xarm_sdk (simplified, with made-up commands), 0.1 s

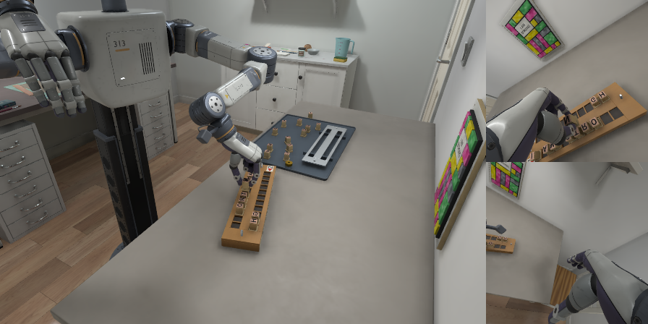R 469 -328 1261, 0 0 -100, 100 0 0, 96, tips 15 -12 123, 21 106 124, 4 106 125, -13 107 122, -28 104 102. L 580 24 969, 0 0 -100, -83 -56 0, 5, tips 16 -32 124, 17 -60 125, 7 -45 63, -10 -43 56, -22 -42 51. Base. Camera 1046 -487 1434, -59 63 -50, 73 69 1
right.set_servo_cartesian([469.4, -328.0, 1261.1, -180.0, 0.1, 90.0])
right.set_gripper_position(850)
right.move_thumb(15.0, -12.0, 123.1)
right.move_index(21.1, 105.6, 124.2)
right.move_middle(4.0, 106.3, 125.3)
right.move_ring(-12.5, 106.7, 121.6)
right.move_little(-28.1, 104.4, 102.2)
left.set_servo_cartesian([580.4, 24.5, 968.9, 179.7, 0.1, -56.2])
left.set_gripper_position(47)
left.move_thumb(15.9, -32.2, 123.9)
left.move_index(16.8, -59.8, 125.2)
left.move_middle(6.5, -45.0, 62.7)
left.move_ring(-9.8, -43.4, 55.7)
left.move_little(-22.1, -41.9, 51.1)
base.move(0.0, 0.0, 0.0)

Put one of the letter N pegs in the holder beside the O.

right.set_servo_cartesian([469.3, -327.9, 1261.4, -180.0, 0.0, 90.0])
left.set_servo_cartesian([598.5, -16.4, 957.6, 180.1, 0.0, -55.3])
left.set_gripper_position(0)
left.move_thumb(17.2, -48.4, 118.2)
left.move_index(18.8, -43.7, 119.1)
left.move_ring(-9.9, -42.8, 55.9)
left.move_little(-21.5, -41.2, 51.3)
base.move(0.0, -0.1, 0.0)
